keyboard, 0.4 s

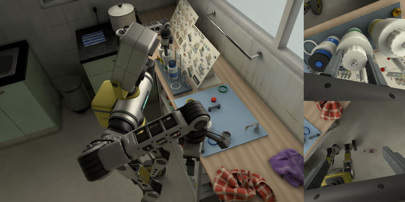R 55 679 368, 0 100 0, -26 0 -96, 110. L -8 961 1333, 0 100 0, 27 0 96, 46. Base. Camera 1158, -9 74 67, 99 12 0

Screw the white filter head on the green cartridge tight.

L> e28 x5
